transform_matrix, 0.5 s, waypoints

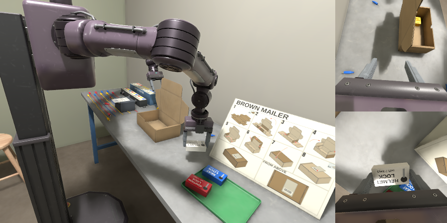R 475 -335 895, 2 1 -100, 87 -50 2, 84. L 580 223 984, 0 -61 -80, -100 -2 2, 68. Base. Camera 25 -813 1303, 49 79 -38, 86 -50 7
right matrix: 0.501 0.865 0.023 0.475 0.865 -0.501 0.006 -0.335 0.017 0.016 -1.000 0.895; gripper: 0.084
left matrix: 0.030 -1.000 -0.001 0.580 -0.795 -0.023 -0.606 0.223 0.606 0.019 -0.795 0.984; gripper: 0.068
base: 0.000 0.000 0.000

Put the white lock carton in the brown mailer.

right matrix: 0.132 0.991 0.039 0.451 0.991 -0.133 0.024 -0.151 0.029 0.035 -0.999 0.928; gripper: 0.081
left matrix: 0.030 -1.000 -0.001 0.580 -0.795 -0.023 -0.606 0.224 0.606 0.019 -0.795 0.983
